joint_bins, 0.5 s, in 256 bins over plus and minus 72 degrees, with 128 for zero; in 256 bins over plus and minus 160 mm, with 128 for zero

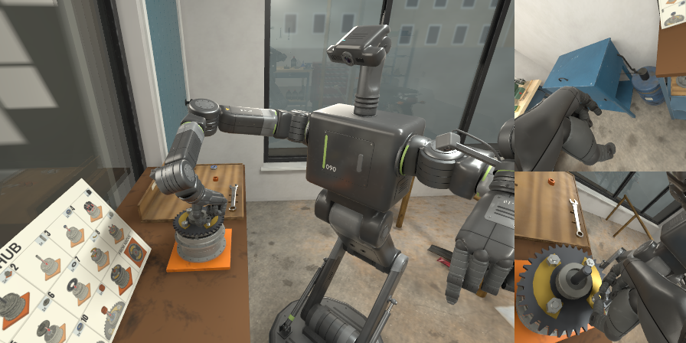R joints 103 32 -111 82 123 -108 -145, 417 -212 134, 0 0 -100, -97 -22 0, 5, tips 18 32 106, 18 60 108, 7 45 63, -10 43 56, -22 42 51. L joints 74 85 -37 126 86 -91 39, 360 360 301, 0 -1 -100, -100 1 0, 33, tips 15 -14 124, 15 -80 125, 6 -43 74, -10 -40 66, -21 -39 60. Torso joints 318. Base. Camera 774 378 617, -62 -66 -43, -73 68 0

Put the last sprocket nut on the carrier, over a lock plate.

126 128 128 128 127 129 128 0 128 127 129 129 127 128 128 128 128 128 128 128 128 128 128 128 128 128 128 128 128 128 87 128 128 128 128 128 128 128 128 128 128 128 128 128 128 128 128 128 128 128
